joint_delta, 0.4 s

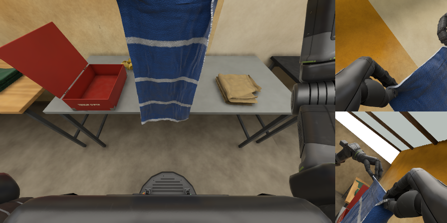R joints 84 36 -28 78 128 -75 -35, 470 -128 572, 7 78 -62, 2 62 78, 0, tips 15 40 125, 22 51 126, 4 51 127, -12 47 122, -28 49 109. L joints 109 57 -65 120 62 -48 50, 468 111 573, 65 -43 -63, -53 34 -78, 0, tips 14 -42 124, 22 -52 126, 6 -54 127, -13 -47 121, -28 -49 110. Torso joints 316. Base. Head 0 52. Camera 80 0 600, 60 0 -80, 0 -100 0

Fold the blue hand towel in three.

R417531486555498489434500t507542475i496474487m502485491r500501500l500501500 L435525468567429490547500t506460476i497526487m499515492r500500500l500500500 B500500500 E500500
